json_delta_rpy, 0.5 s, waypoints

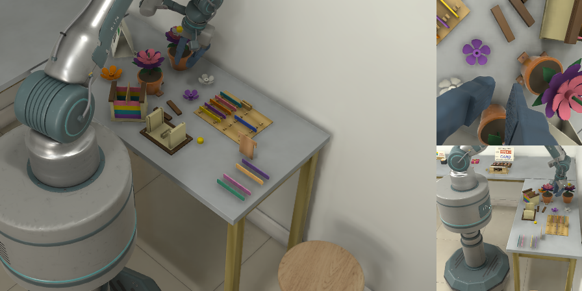R 531 307 771, -18 24 -95, -65 70 30, 19. Camera -303 -1030 2058, 41 56 -72, 82 -57 3

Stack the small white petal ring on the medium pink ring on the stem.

{"arm": {"position": {"x": 80.2, "y": -6.8, "z": -77.4}, "rotation": {"roll": 2.6, "pitch": -0.6, "yaw": 1.7}}}
